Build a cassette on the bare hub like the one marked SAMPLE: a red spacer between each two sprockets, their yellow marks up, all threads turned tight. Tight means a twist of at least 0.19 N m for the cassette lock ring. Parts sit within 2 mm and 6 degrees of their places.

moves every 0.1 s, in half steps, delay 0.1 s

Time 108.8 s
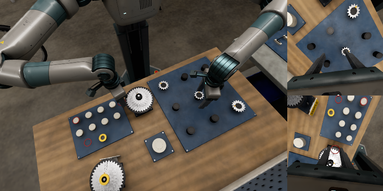C565 R467663321502600496443504582039e385589316 L566674324499600500507500600084e620587389

R588510544499500497500 L626530495498498499500
R559516531 L624530496
R529516518 L624528496499498497500
R509512508 L622528495
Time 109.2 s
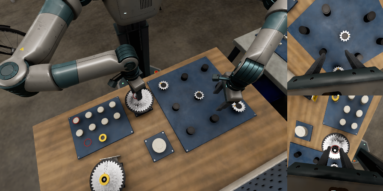C565 R482665329502600496443505582039e398593312 L589680323499600500506500600084e626590397

L622530495499498497500
L612528496
L595522497e502510504
L568516498
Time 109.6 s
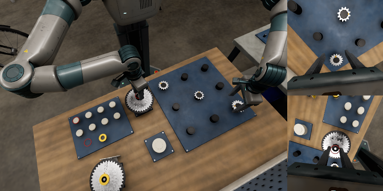C565 R483666329503600496443505582039e399593312 L608685322500600500505500600084e628592401

L540506500
L519502500
hold
hold
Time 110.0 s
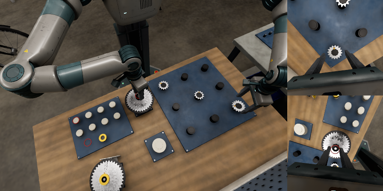C565 R483666329503600496443505582039e399593312 L618688322500600500505500600084e629593402

hold
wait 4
R494500501 L494496501
hold
L494496501
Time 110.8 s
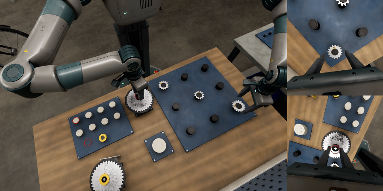C565 R483666329503600496443505582039e398593312 L618688321500600500505500600084e629593402

hold
hold
hold
R498504503 L499510502
R496510502501500498500 L497522501
